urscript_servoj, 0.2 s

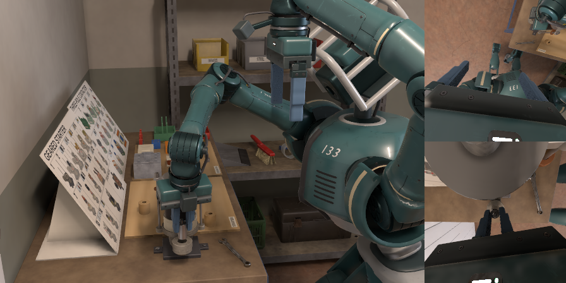R joints 120 -2 -114 81 -62 87 -29, 440 16 106, 5 -26 -97, -98 -19 1, 19. L joints 170 37 -117 93 -27 114 -125, 263 187 417, 0 0 -100, 0 -100 0, 110. Torso joints 255. Base. Camera 502 987 625, -13 -94 -32, -99 14 -1
servoj([2.1009, -0.0317, -1.9857, 1.4148, -1.0798, 1.5193, -0.5039]) # right
rq_move(211) # right
servoj([2.9728, 0.6419, -2.0337, 1.6176, -0.4705, 1.9953, -2.1826]) # left
rq_move(0) # left
set_torso([0.255])
set_base([0.000, 0.000, 0.0000])

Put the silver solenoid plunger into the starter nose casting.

servoj([2.0984, -0.0324, -1.9874, 1.4115, -1.0818, 1.5186, -0.5062]) # right
rq_move(227) # right
set_base([0.000, 0.000, 0.0002])
